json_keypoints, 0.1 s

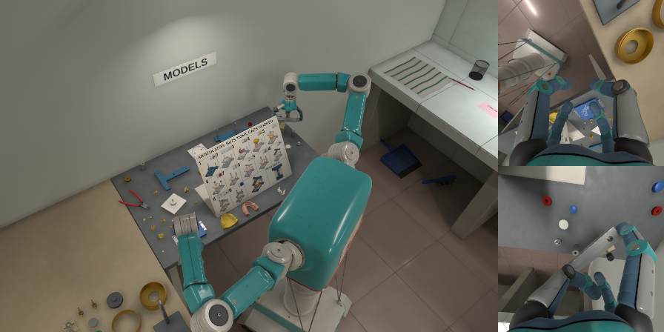R 393 -464 149, 0 0 -100, 48 -88 0, 2, tips 0 24 85, 69 0 122, 0 39 123, -65 0 123. L 312 388 200, 0 0 -100, 17 98 0, 40, tips 0 27 123, 27 0 123, 0 -27 123, -27 0 123. Base. Camera -181 846 1474, 33 -55 -77, -85 -53 2
{"right": {"points": [393.8, -463.7, 269.2, 387.9, -454.2, 149.2, 398.8, -473.9, 149.2], "thumb": [0.0, 23.6, 85.1], "index": [68.9, 0.0, 122.4], "middle": [0.0, 39.5, 122.9], "ring": [-64.5, 0.0, 122.8]}, "left": {"points": [312.0, 388.0, 320.4, 317.1, 417.9, 200.5, 306.5, 358.6, 200.4], "thumb": [0.0, 26.7, 123.3], "index": [26.8, 0.0, 123.0], "middle": [0.0, -27.0, 123.2], "ring": [-27.2, 0.0, 123.4]}, "base": [0.0, 0.0, 0.000]}

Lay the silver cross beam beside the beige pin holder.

{"right": {"points": [377.0, -475.3, 268.5, 371.3, -465.5, 148.5, 381.5, -485.6, 148.5], "thumb": [0.0, 23.7, 85.5], "index": [60.5, 0.0, 124.3], "middle": [0.0, 39.6, 122.9], "ring": [-55.6, 0.0, 124.5]}, "left": {"points": [312.4, 391.3, 319.7, 317.4, 421.2, 199.7, 306.8, 361.7, 199.7], "thumb": [0.0, 26.6, 123.3], "index": [26.9, 0.0, 122.6], "middle": [0.0, -26.9, 123.3], "ring": [-27.9, 0.0, 123.1]}, "base": [1.4, -1.2, 0.035]}
